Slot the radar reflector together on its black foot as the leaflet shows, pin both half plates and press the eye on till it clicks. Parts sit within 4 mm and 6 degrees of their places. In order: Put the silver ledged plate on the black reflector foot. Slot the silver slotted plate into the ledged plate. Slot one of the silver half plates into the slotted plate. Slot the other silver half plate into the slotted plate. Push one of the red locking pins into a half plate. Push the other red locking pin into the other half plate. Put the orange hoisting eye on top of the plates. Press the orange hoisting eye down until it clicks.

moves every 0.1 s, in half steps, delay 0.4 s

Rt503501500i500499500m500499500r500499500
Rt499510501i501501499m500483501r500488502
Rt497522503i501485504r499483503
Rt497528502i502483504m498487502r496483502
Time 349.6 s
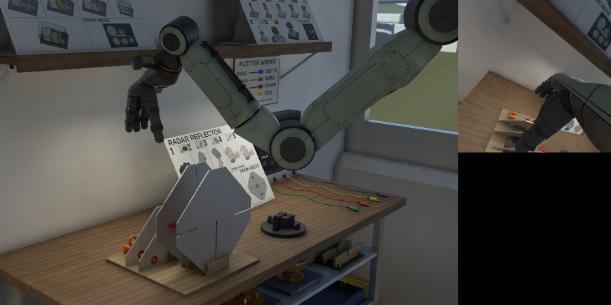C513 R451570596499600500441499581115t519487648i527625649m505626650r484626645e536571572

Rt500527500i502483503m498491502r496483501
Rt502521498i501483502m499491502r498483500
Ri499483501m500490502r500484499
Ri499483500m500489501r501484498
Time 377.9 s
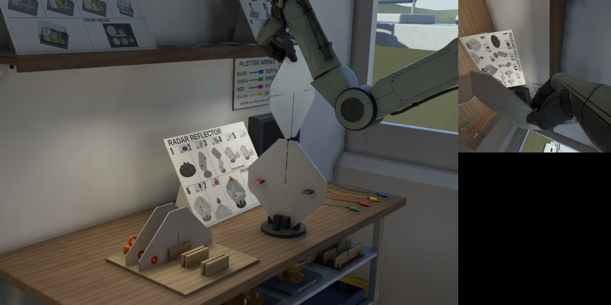C513 R542530674555564553424511564000t519540650i528555645m506555642r487545571e579552595

R501506497
hold
hold
hold
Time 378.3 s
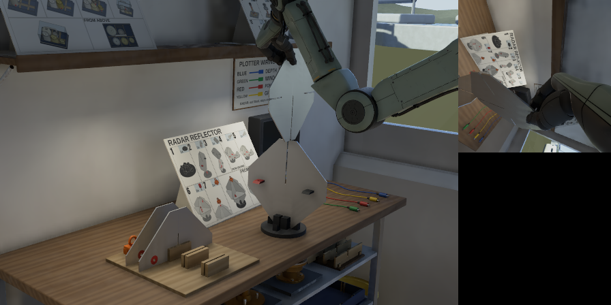C513 R541533674555565553424511564000t519540650i528555645m506555642r487545571e580554594

R499516498499500498500
R497540499
R496562500
R494574501
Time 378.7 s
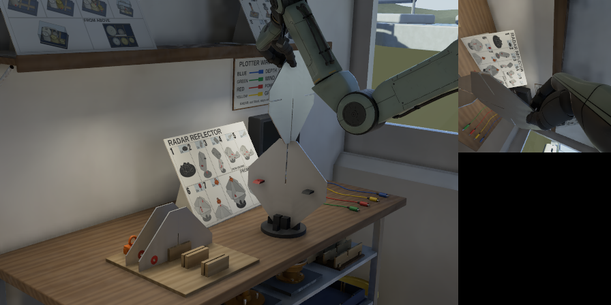C513 R541534674555565553424511564000t519540650i528555645m506555642r487545571e580555594

R496580500
R496578500
R496566500
R497554499
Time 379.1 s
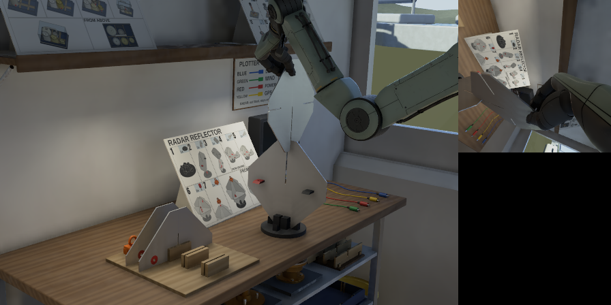C513 R541542674555565553424512564000t519540650i528555645m506555642r487545571e582559592

R499540498
R499528498
R499516498
R501508497
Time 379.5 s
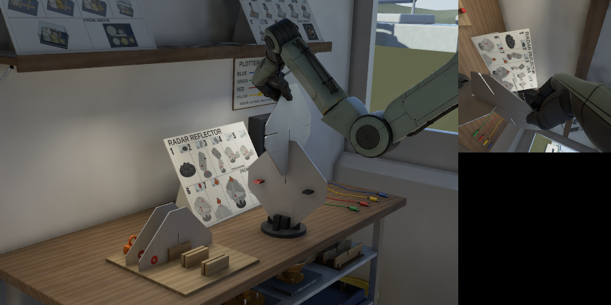C513 R540561675555565553424512564000t519540650i528555645m506555642r487545571e589569587

hold
R500500500
R500498500
hold
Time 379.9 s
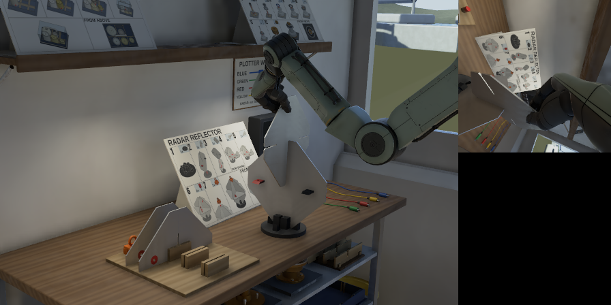C513 R539567675555565553424512564000t519540650i528555645m506555642r487545571e590571586

R501500497502502499500
R497516495
R496534491504500498500
R497550493
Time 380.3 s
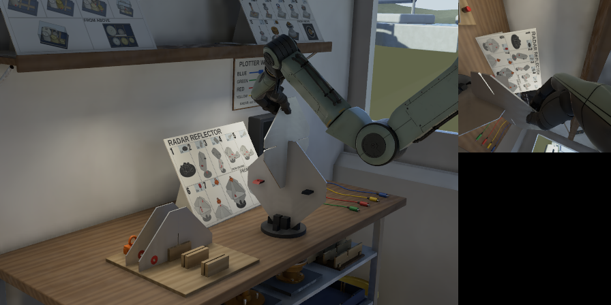C513 R539568675555565553424512564000t519540650i528555645m506555642r487545571e590571586

R500560496502500499500
R501564497
R502562499502500499500
R502554499
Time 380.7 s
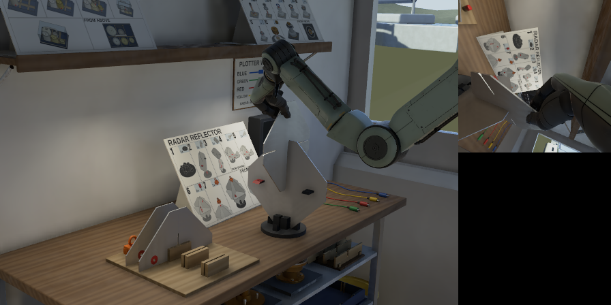C513 R539572674556564553425512565000t519540650i528555645m506555642r487545571e591573584

R501544497
R501538497
R501534497
R502530499
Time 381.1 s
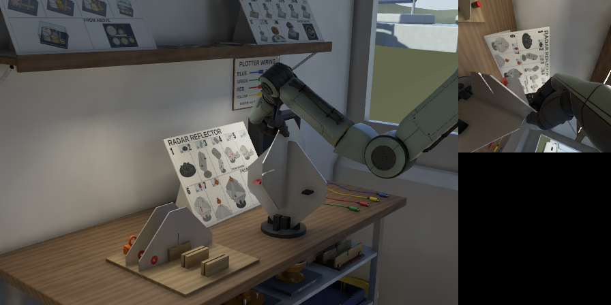C513 R539586674556563553425512565000t519540650i528555645m506555642r487545571e595578581

R500526500
R499518498
R501510497
hold
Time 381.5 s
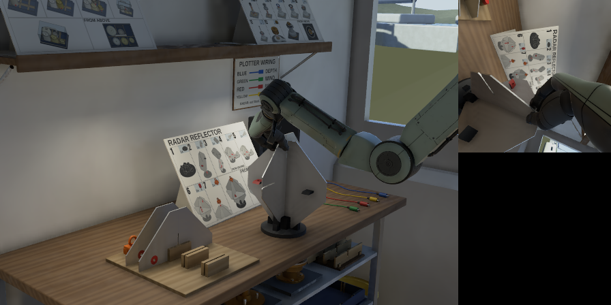C513 R539596673556563554425512565000t519540650i528555645m506555642r487545571e598580579

hold
hold
Rt500492500i501508504m500508506
Rt502485499i501511505m499513507
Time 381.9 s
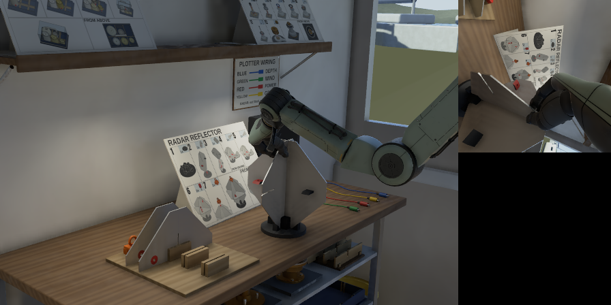C513 R539600673556563554425511565000t519540650i528555645m506555642r487545571e599581579

Rt505487499i501515506m499515508
R500502500t503483499i501512504m499512506
Rt499492499i499503501m500502502
Rt497498499i499498499m500498499
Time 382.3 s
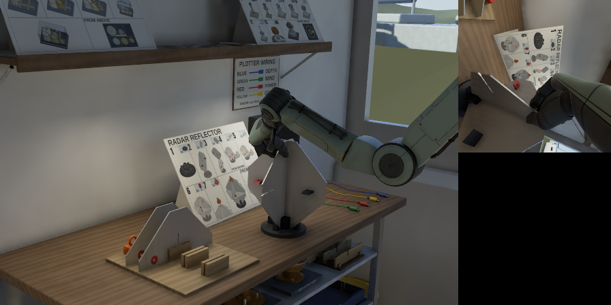C513 R539600673556563554425511565000t519540650i528556645m506556643r487545571e599581579

Rt497504500m500496498
Ri499498499
Rt500503501
Rt500502500
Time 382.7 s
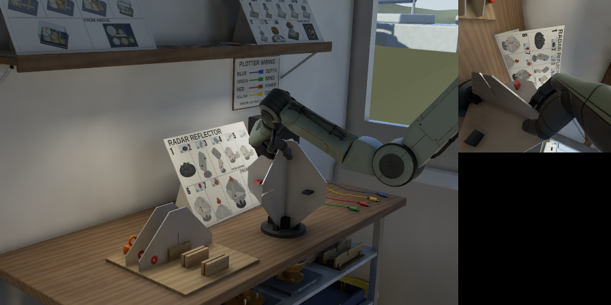C513 R539601673556563554425512565030t522522649i529571651m505571652r487545571e599581578

hold
hold
R497484495
R492468488
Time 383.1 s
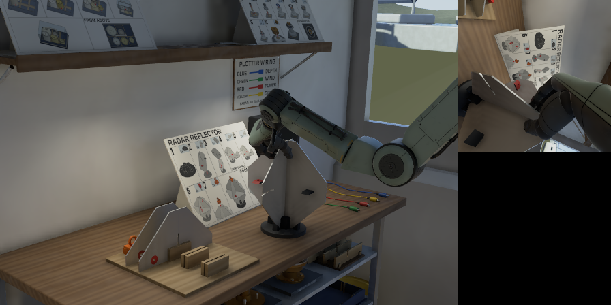C513 R539600673556563554425512565022t519526649i527568650m505568650r487545571e599581578

R486450480
R485436476498500501500
R486432480491502509500
R490438487483504515500
R494454496478506519500
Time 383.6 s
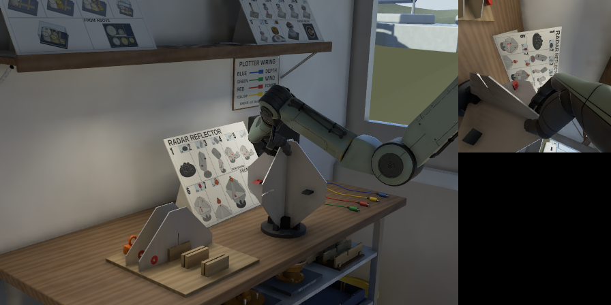C513 R538596672556563554425511565021t520527649i527568650m505568650r487545571e597580578

R499470503474506521500
R503484505474506521500
R504490509475506523500
R505496511475506523500
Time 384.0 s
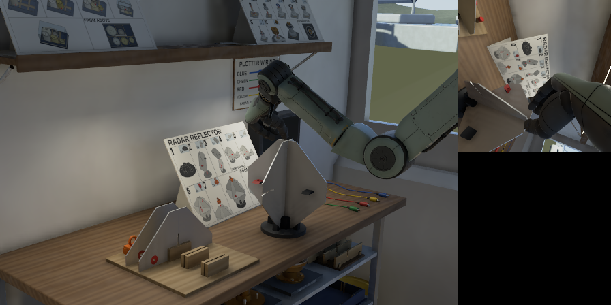C513 R535583667552570549425511565021t520527648i527568650m505567650r487545571e593576581

R508502512475504523500
R510506513475504523500
R511506515475506523500
R510506513478504519500
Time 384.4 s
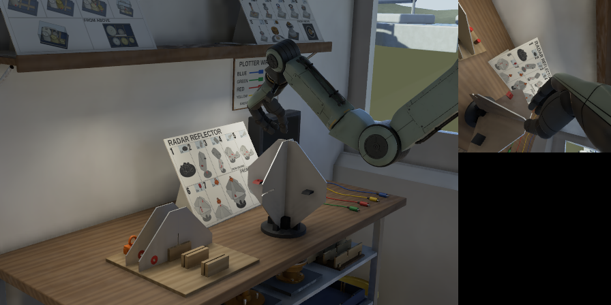C513 R534579668541585532426511566021t519527648i527568650m505567650r487545571e592572588

R509506509483504517500
R504504505
R501500502497500504500
R500500500
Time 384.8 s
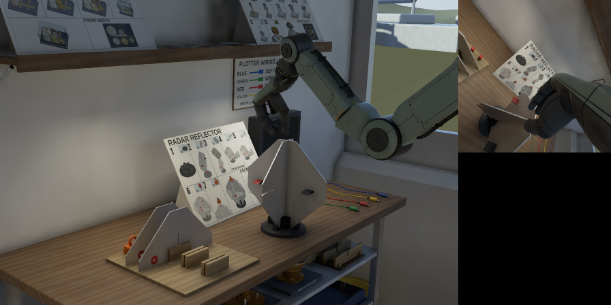C513 R536581670527595514426511567021t519527648i527568650m505567650r487545571e596570595

hold
hold
hold
B503500501
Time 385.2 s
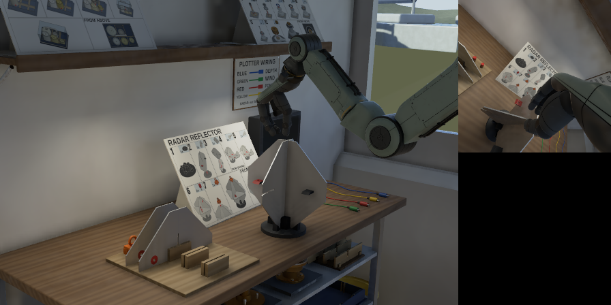C513 R536582671520598506427511567021t519527648i527568650m505567650r487545571e599569598

B511500505
B523500510
B535500514
B544501517
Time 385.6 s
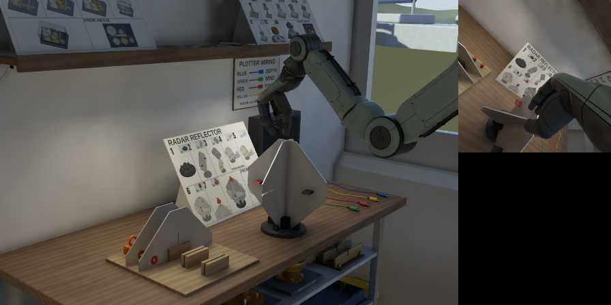C513 R536582671519598506427511567021t519527648i527568650m505567650r487545571e599569598

B550501520
B554501521
R501498497 B554501521
R501498497 B551501521
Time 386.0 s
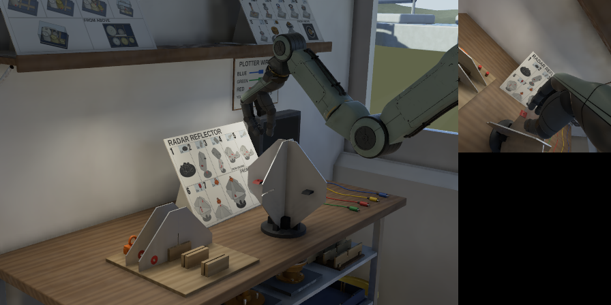C513 R521582665519598506424510564021t519527648i527568650m505567650r487545571e588569595

B545501519
R503498501 B537500516
B527500511
B515500507
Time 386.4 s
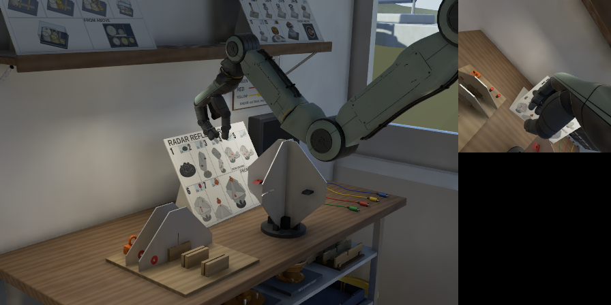C513 R489582651519598508420511559021t519527648i527568650m505567650r487545571e562569586

R508498503
hold
hold
hold
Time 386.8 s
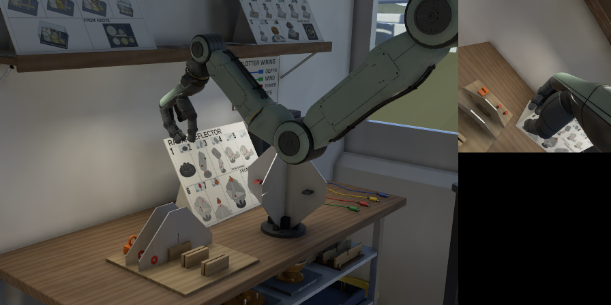C513 R469582641519598509418511556021t519527648i527568650m505567650r487545571e543569579

hold
hold
hold
hold
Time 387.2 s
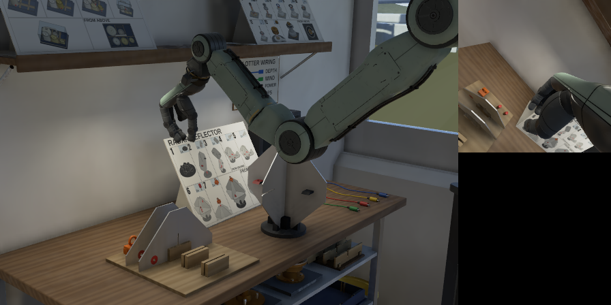C513 R470582641518598509418510556021t519527648i527568650m505567650r487545571e542569578

R504518503494502505500
R500542504485502509500
R502562508478502515500
R503572512474504519500
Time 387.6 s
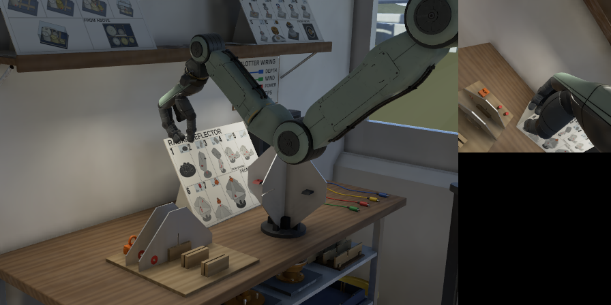C513 R470582641518598509417511555021t519527648i527568650m505567650r487545571e542569578

R507580510470506521500
R506582508470506521500
R506582508470506521500
R505582506471506522500
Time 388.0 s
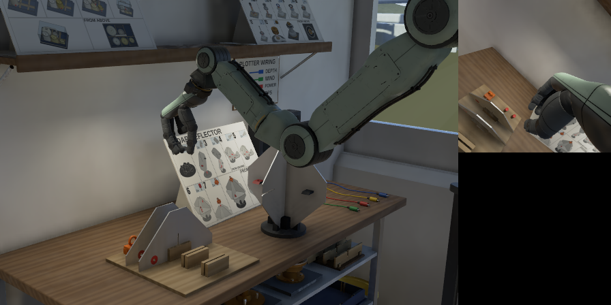C513 R469595642509599493418511556021t519527648i527568650m505567650r487545571e548573581

R505580506471506522500
R505576506472506520500
R504560505479506516500
R504542503485504511500
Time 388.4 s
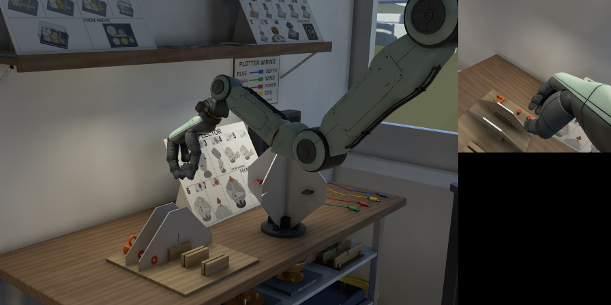C513 R470610643495596472418512556021t519527648i527568650m505567650r487545571e554575583

R502526499492502506500
R500512500497502504500
R500506500
hold
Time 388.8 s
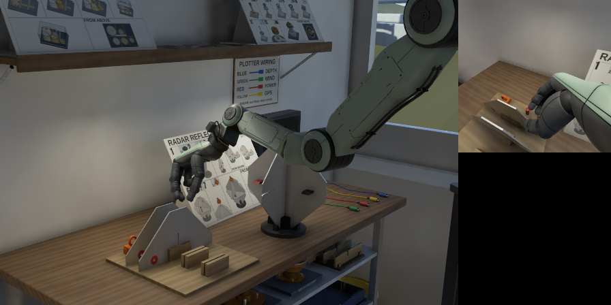C513 R470626643481587454419513557021t519527648i527568650m505567650r487545571e560575586

hold
hold
hold
hold
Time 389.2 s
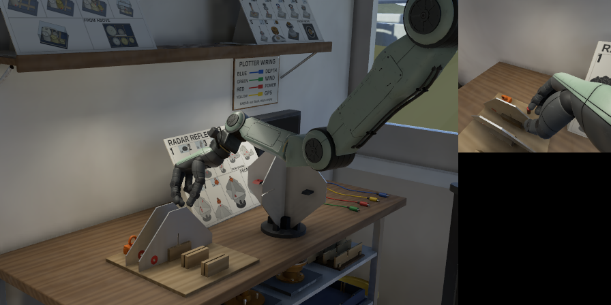C513 R470628643479586453419512557021t519527648i527568650m505567650r487545571e560575587

hold
R499500498
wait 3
R495512494
R489524485
R484534479
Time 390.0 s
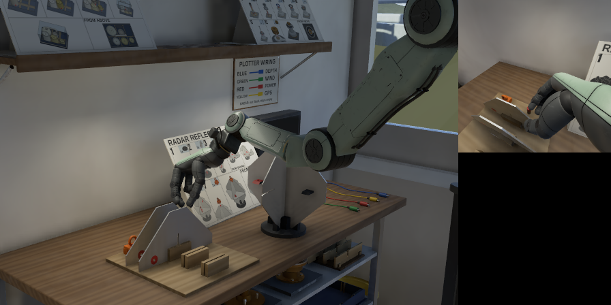C513 R470628643479586453419512557021t519527648i527568650m505567650r487545571e560576586

R481538478
R480540476
R481538478
R486528484
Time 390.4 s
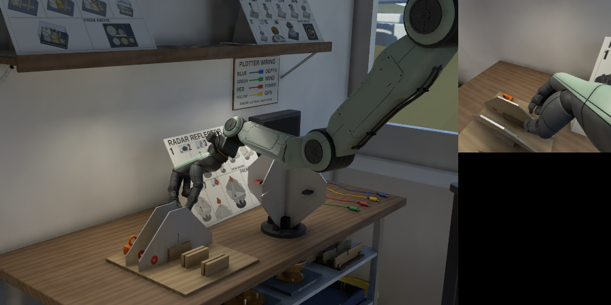C513 R468631641479586453419512557021t519527648i527568650m505567650r487545571e559576586

R490516489500500500500
R495508494
R499502498
hold
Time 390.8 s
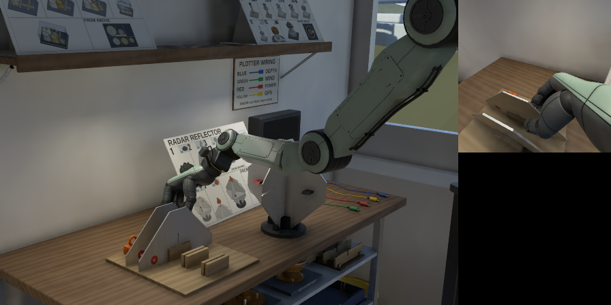C513 R464640636480586452419512557021t519527648i527568650m505567650r487545571e558576584

hold
Rt500509500i500491496m501490494
Rt500517500i500488495m501486492
Rt500517500i500485494m501486492
Rt501517499i499489494m501487491
Rt502521496i499489493m500487490
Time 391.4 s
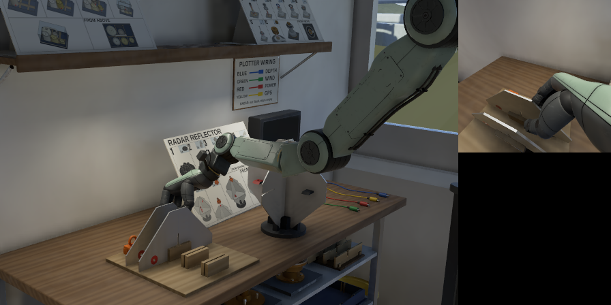C513 R463642635479586452419512557021t519527648i527568650m505567650r487545571e557576583

Rt502526493i498487492m500487490
Rt502532489i498487492
Rt502536486
Rt501538485i497487492
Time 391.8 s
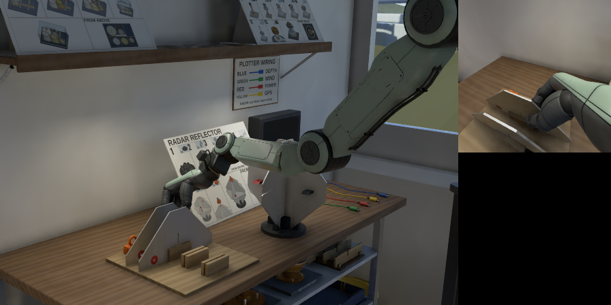C513 R463642635479586452419512557000t519538650i527555645m506555643r487545571e557576583

Rt501539483
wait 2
R500484500
R500466500
R500450500
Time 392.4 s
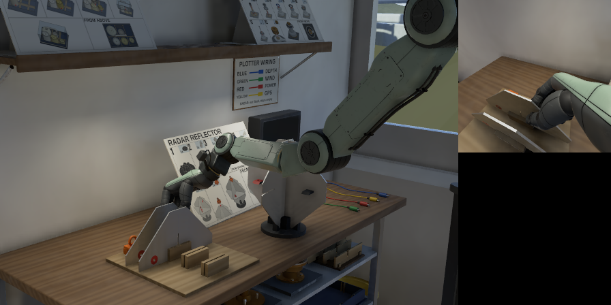C513 R463642635479586453419512557000t519540650i528555644m507555642r487545571e557576583

R502442499
R500448500
R500460500
R500472500
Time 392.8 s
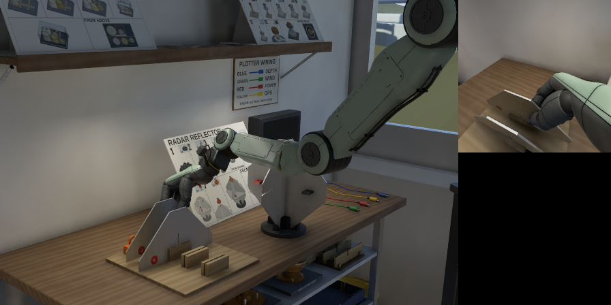C513 R463637635479586453419512557000t519540650i528555644m507555642r487545571e557577583

R500484500
R500492500498500501500
hold
hold
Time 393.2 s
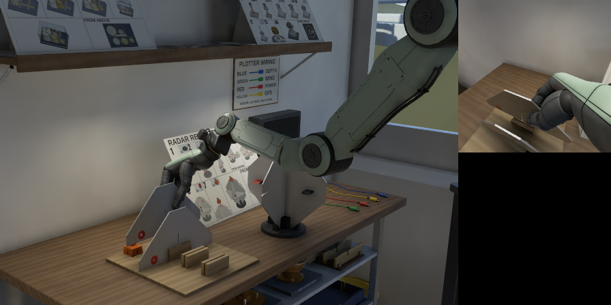C513 R463627635479586453419512557000t519540650i528555644m507555642r487545571e558577582

hold
R504478498504504500500
R505460497511510499500
R508454494520516500500
R510456493526520499500
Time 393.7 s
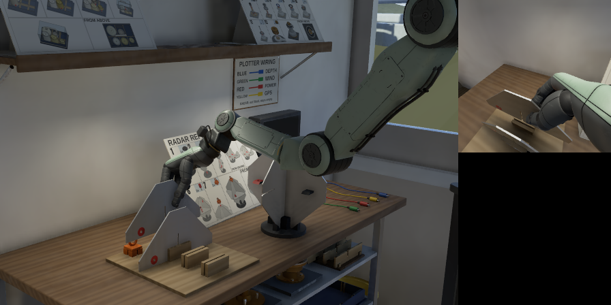C513 R463625635479585452419512557000t519540650i528555644m507555642r487545571e558577582

R512462492526522499500
R513468494527522501500
R512474492529522500500
R512478492529522500500
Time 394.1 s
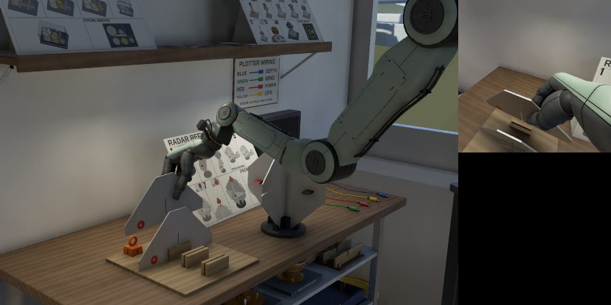C513 R464617635476590465425505566000t519540650i528555644m507555642r487545571e561584574

R514480491529522502500
R514484491529520502500
R515490491529520500500
R515494491529522500500
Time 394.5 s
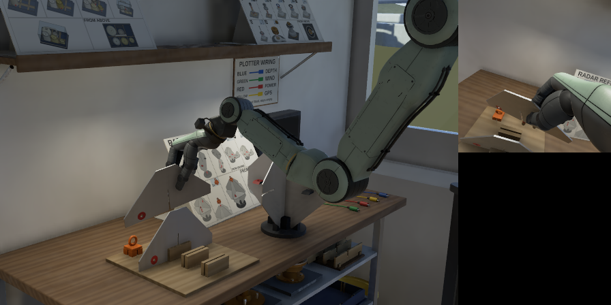C513 R467612635472595487436492576000t519540650i528555644m507555642r487545571e565589566

R517498490529522502500
R519500489531520501500
R519504489531520501500
R521508488529520502500
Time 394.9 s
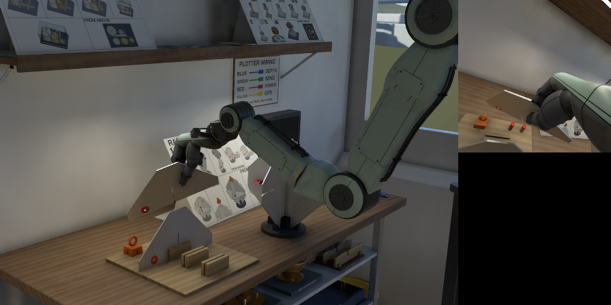C513 R470608634471595513449474582000t519540650i528555644m507555642r487545571e569594556

R524512489530520503500
R525516488532520503500
R527518487531518501500
R527516487532518503500
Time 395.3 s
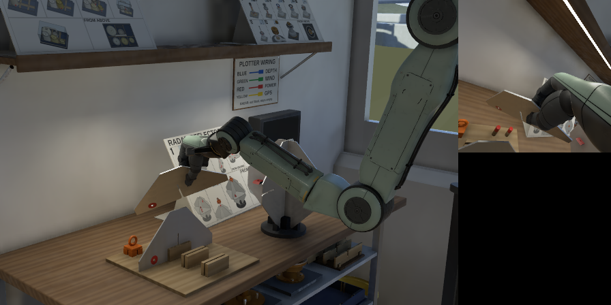C513 R475608633475587542465452580000t519540650i528555644m507555642r487545571e576598545

R532518487532518503500
R536520488532518503500
R541520488532518503500
R546518490533516504500
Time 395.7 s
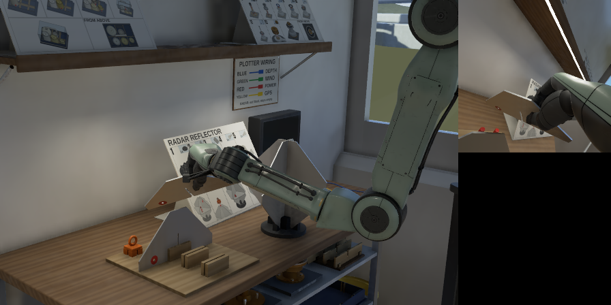C513 R481611631481574565477433571000t519540650i528555644m507555642r487545571e582599539

R555520490533516504500
R565524492533516504500
R570526494533516504500
R576528498532516503500
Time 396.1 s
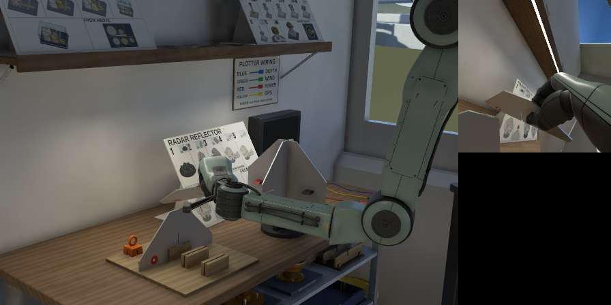C513 R489614629489558581487418556000t519540650i528555644m507555642r487545571e584600537

R573526501528514503500
R567524502523512502500
R549518501519510502500
R532510503512508501500
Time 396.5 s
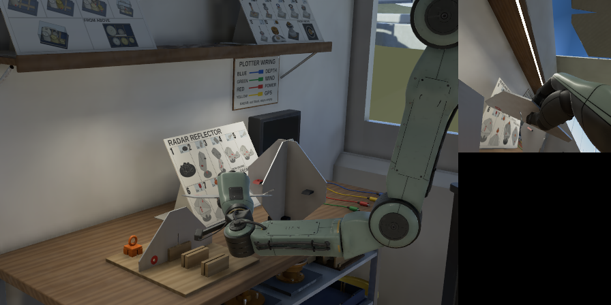C513 R505619628498532595496405532000t519540650i528555644m507555642r487545571e588600536

R520506504507506501500
R514504502
R507500501502504499500
R504500500
